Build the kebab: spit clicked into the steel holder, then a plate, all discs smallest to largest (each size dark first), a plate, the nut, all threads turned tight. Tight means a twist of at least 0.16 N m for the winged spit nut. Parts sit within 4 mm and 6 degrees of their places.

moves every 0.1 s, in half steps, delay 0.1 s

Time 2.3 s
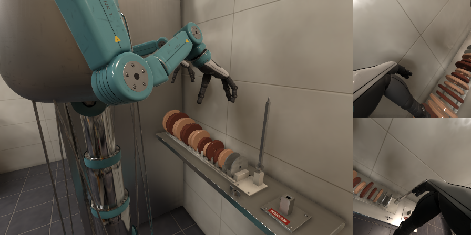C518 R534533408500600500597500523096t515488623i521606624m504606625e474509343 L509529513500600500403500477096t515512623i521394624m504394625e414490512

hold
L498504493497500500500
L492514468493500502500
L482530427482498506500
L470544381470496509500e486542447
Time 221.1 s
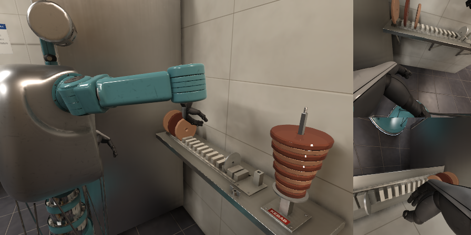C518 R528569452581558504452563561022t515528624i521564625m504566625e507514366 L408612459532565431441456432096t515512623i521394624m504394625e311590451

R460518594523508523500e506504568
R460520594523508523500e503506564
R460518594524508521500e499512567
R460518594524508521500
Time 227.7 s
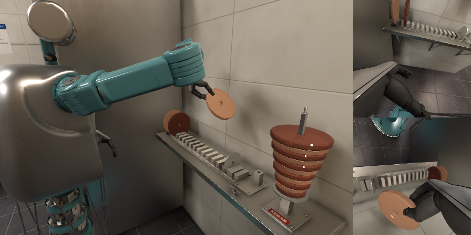C518 R538537449583555499454570555011t516533624i521559626m504559625e506503371 L408612459532565431441456432096t515512623i521394624m504394625e311589451

R542458412476492479500
R542458412476492479500
R542458412477494477500
R541458411477494477500
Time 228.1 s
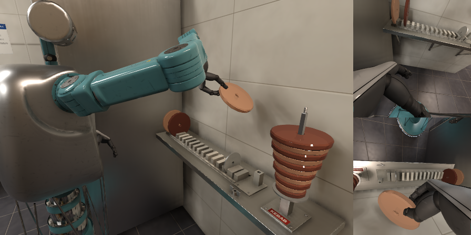C518 R547528430591542497462584540011t516533624i521559626m504559625e504503360 L408612459532565431441456432096t515512623i521394624m504394625e311589451

R541458411477492477500e483508449
R542458413477492477500
R542460413477494477500
R540470413478494480500
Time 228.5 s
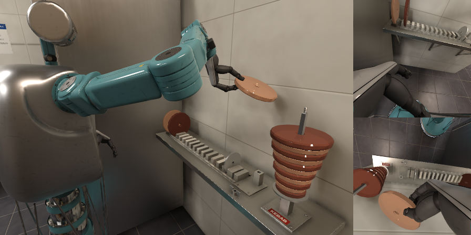C518 R556519412596527497474594523011t516533624i521559626m504559624e501506349 L408612459532565431441456432096t515512623i521394624m504394625e311590451

R539482414480494481500
R537494418483494484500
R537506424487496486500
R535516430490498487500
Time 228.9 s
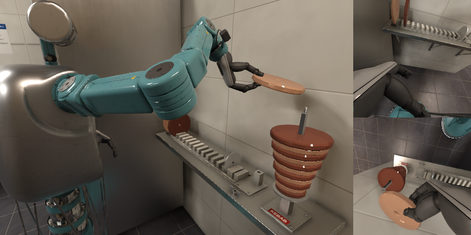C518 R565516394599515499485598509011t516533624i521559626m504559624e497513339 L408612459532565431441456432096t515512623i521394624m504394625e311590451

R531522433491498490500
R529524432491496492500
R531526433491496490500
R525520448493498491500
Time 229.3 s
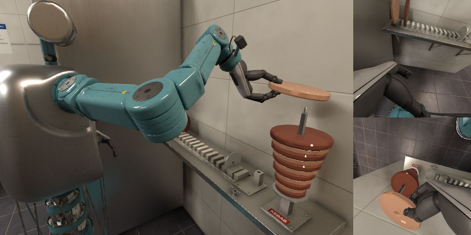C518 R572520379600509501491600502011t516533624i521559626m504559624e492521331 L408612459532565431441456432096t515512623i521394624m504394625e311590451

R511510474
hold
hold
hold
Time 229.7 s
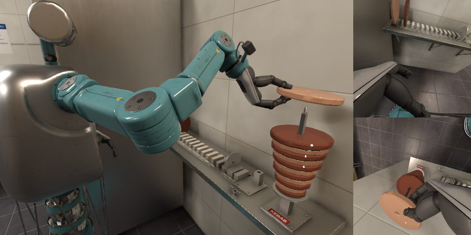C518 R574523374600506501494600500011t516533624i521559626m504559624e489525328 L408612459532565431441456432096t515512623i521394624m504394625e311590451

hold
hold
R497496501
hold
hold
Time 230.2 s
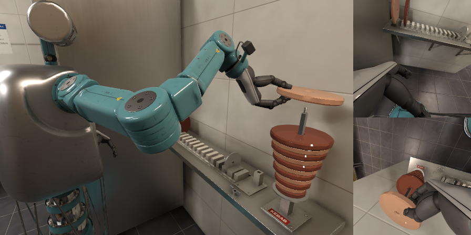C518 R574522374600506501494600500011t516533624i521559626m504559624e489525328 L408612459532565431441456432096t515512623i521394624m504394625e311590451

R499498502
hold
Rm501493498
R498502499
R499514497
